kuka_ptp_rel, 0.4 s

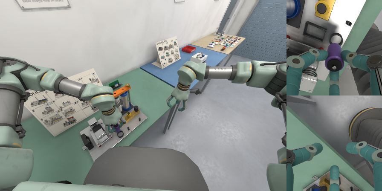R joints 101 37 -110 105 -111 90 67, 487 -178 1020, 0 0 -100, -89 45 0, 47, tips 0 -31 146, 28 16 146, -27 16 146. L joints 101 40 -116 135 -122 83 -11, 348 169 988, 0 0 -100, 15 -99 0, 26, tips 0 21 146, 18 -10 147, -18 -10 146. Torso joints 452. Base. Camera 108 3 1489, 70 4 -72, 5 -100 0

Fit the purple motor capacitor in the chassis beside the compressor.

R: PTP_REL {A1 -0.01, A2 0.07, A3 -0.01, A4 0.00, A5 0.01, A6 -0.03, A7 -0.05}
R: GRIP(47.1)
L: PTP_REL {A1 -4.11, A2 -1.27, A3 -1.57, A4 -1.49, A5 -4.82, A6 -1.52, A7 2.11}
L: GRIP(10.7)
L: SET_thumb({thumb_x 0.0, thumb_y 2.5, thumb_z 1.8})
L: SET_index({index_x 2.4, index_y -2.2, index_z 2.0})
L: SET_middle({middle_x -4.2, middle_y -1.5, middle_z 2.8})
